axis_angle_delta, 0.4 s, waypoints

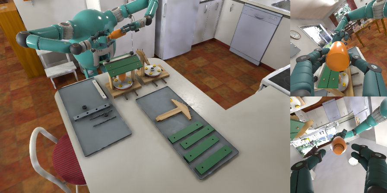R 387 -71 310, 0 100 0, -95 0 32, 65, tips 0 -42 145, 12 40 146, -12 40 146. L 387 32 318, -2 -100 -8, -77 7 -63, 44, tips 0 30 145, 12 -29 146, -12 -31 147. Base. Camera 1431 -643 874, -55 47 -69, 65 76 0

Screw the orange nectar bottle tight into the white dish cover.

right position: -0.4 -2.6 -0.5; rotation: -0.53 0.19 -0.83 2.7; gripper: 6.5; thumb: 0.0 0.0 0.0; index: 0.0 0.0 0.0; middle: 0.0 0.1 0.0
left position: 3.3 9.9 1.1; rotation: 0.96 -0.27 -0.08 27.0; gripper: 2.9; thumb: 0.0 -2.7 -1.0; index: 0.0 2.1 -0.6; middle: 0.0 2.4 -0.7
base: 0.0 0.0 0.0
